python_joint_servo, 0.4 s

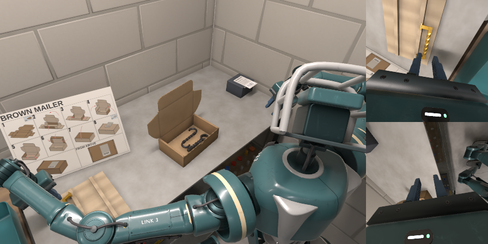R joints 129 69 -105 128 -77 83 -39, 385 -239 164, 32 13 -94, -94 -12 -33, 32. L joints 93 82 -74 46 -88 108 -16, 353 672 101, 8 -25 -97, -27 93 -26, 28. Torso joints 312. Base. Camera -207 449 825, 68 -30 -67, -41 -91 0
right.servo_j([2.256, 1.203, -1.827, 2.240, -1.352, 1.445, -0.680])
right.gripper.move(0.032)
left.servo_j([1.619, 1.427, -1.298, 0.812, -1.530, 1.882, -0.282])
left.gripper.move(0.028)
torso.move(0.312)
base.move(0.000, 0.000, 0.000)

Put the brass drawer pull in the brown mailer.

left.servo_j([1.449, 1.551, -1.365, 1.039, -1.358, 1.694, -0.210])
